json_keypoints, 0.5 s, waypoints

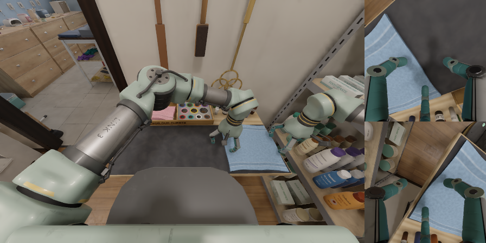R 407 -473 39, 0 0 -100, 0 100 0, 83, tips 0 -49 147, 43 25 146, -43 25 147. L 412 -200 39, 0 0 -100, 1 100 0, 83, tips 0 49 146, 43 -25 146, -43 -25 147. Base. Head 0 49. Camera 103 -4 538, 66 0 -75, 0 -100 0
{"right": {"points": [407.5, -472.8, 158.8, 406.9, -524.1, 38.6, 407.3, -421.0, 38.9], "thumb": [0.0, -49.4, 146.8], "index": [43.4, 25.1, 146.4], "middle": [-42.6, 24.6, 146.6]}, "left": {"points": [412.2, -200.6, 158.9, 412.4, -148.7, 39.0, 411.8, -251.8, 38.8], "thumb": [0.0, 49.2, 146.2], "index": [42.8, -24.9, 146.4], "middle": [-43.1, -25.1, 146.6]}, "base": [0.0, 0.0, 0.000], "head": [0.000, 0.849]}

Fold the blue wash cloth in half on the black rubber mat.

{"right": {"points": [405.8, -474.0, 140.7, 404.2, -525.8, 20.8, 406.2, -422.4, 20.6], "thumb": [0.0, -49.6, 146.8], "index": [43.6, 25.3, 146.4], "middle": [-42.8, 24.9, 146.7]}, "left": {"points": [413.3, -201.6, 139.5, 414.1, -149.4, 19.7, 412.1, -252.8, 19.3], "thumb": [0.0, 49.4, 146.2], "index": [43.1, -25.1, 146.4], "middle": [-43.4, -25.3, 146.6]}}
